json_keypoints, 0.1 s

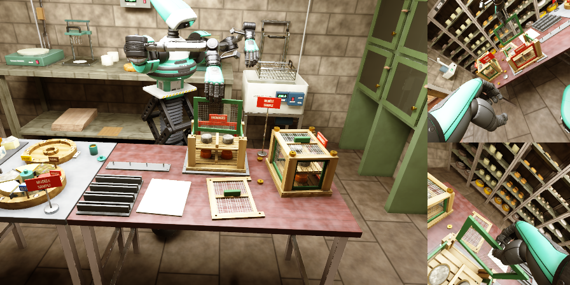R 607 -212 356, 0 1 -100, 79 -61 -1, 3, tips 16 39 125, 20 59 125, 4 55 126, -13 52 122, -28 54 109. L 323 307 384, 0 0 -100, -79 61 0, 32, tips 15 -24 124, 21 -70 125, 4 -70 125, -13 -71 122, -28 -73 109. Base. Camera 1419 -1028 766, -63 62 -47, 69 72 3
{"right": {"points": [607.2, -213.2, 475.6, 598.1, -204.9, 355.7, 616.3, -218.8, 355.5], "thumb": [15.6, 39.2, 124.7], "index": [20.4, 58.9, 125.4], "middle": [3.9, 55.4, 125.6], "ring": [-12.6, 52.0, 122.0], "little": [-27.9, 53.7, 109.4]}, "left": {"points": [324.0, 306.8, 503.6, 303.0, 322.7, 383.7, 344.0, 291.3, 383.5], "thumb": [14.9, -23.5, 124.3], "index": [21.3, -70.2, 125.2], "middle": [4.3, -70.1, 125.5], "ring": [-12.6, -70.7, 121.8], "little": [-27.6, -72.6, 109.2]}, "base": [0.0, 0.0, 0.000]}

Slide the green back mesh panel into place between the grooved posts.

{"right": {"points": [608.3, -207.3, 462.5, 600.6, -199.7, 342.6, 616.5, -211.8, 342.5], "thumb": [14.2, 53.2, 119.7], "index": [20.2, 51.4, 123.1], "middle": [3.9, 49.9, 122.9], "ring": [-12.1, 49.9, 120.5], "little": [-27.1, 53.5, 108.7]}, "left": {"points": [323.9, 306.3, 503.7, 302.8, 322.1, 383.9, 343.8, 290.8, 383.6], "thumb": [14.8, -23.7, 124.3], "index": [21.3, -71.0, 125.0], "middle": [4.3, -70.2, 125.5], "ring": [-12.6, -70.5, 121.7], "little": [-27.8, -72.0, 109.2]}}
